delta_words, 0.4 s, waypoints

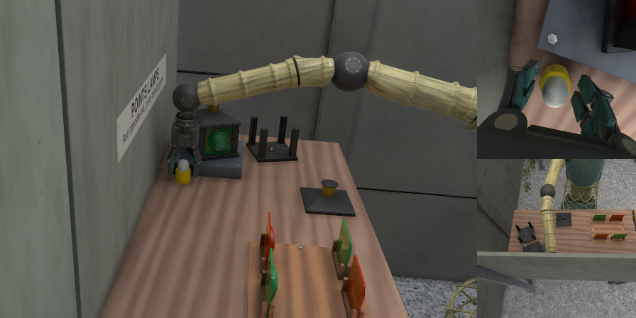R -117 679 1387, -1 100 0, 100 1 3, 64. Base. Camera 1572, 3 41 91, 100 -8 0

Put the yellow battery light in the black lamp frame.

R down 5 near 1 B500500500
